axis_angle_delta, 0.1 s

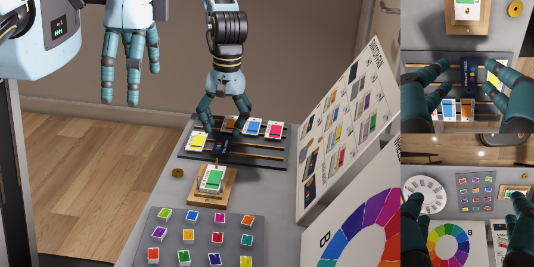R 366 -347 320, 0 0 -100, 0 100 0, 112, tips 19 -66 131, 19 66 131, -19 66 131, -19 -66 131. L 469 8 90, 0 0 -100, -100 2 0, 44, tips 19 30 131, 19 -30 131, -19 -30 131, -19 30 131. Base. Camera 579 -1092 611, -13 89 -44, 99 16 3

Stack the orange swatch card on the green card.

right position: 0.0 0.0 0.0; rotation: -0.76 -0.65 -0.03 0.1; index: 0.0 0.0 0.0
left position: 0.1 7.1 -0.2; rotation: 0.57 0.82 0.06 0.6; gripper: 4.4; thumb: 0.0 0.0 0.0; index: 0.0 0.0 0.0; middle: 0.0 -0.1 0.0; ring: 0.0 0.0 0.0
base: 0.0 0.0 0.0
